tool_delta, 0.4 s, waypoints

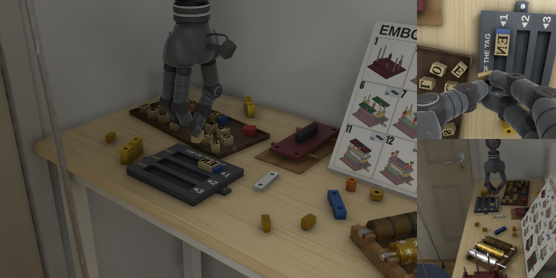R -32 342 799, -1 100 0, -67 -1 -74, 0, tips 0 -9 176, 15 12 179, -15 5 175. Base. Camera 423, -1 43 90, 100 2 0

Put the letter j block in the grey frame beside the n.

R518521508499500519501t500509496i500489495m500498499 B500500500
